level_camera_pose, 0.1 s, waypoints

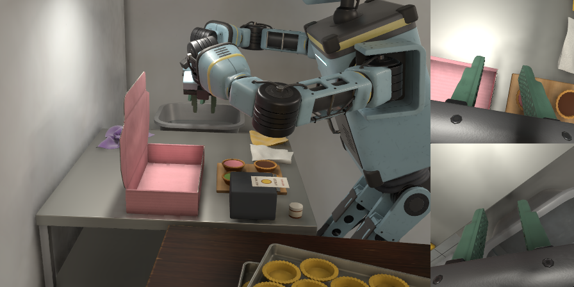R -51 447 1649, -10 99 2, -90 -10 42, 36. L -21 398 1367, 1 87 50, 100 1 -3, 41. Base. Camera 580, 1 35 94, 100 -3 0
R487612662490599502410490542036 L495600592501587550600501497041 B500500500

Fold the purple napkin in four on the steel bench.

R478613661484599503425486564036 L495600592501587549600501497041
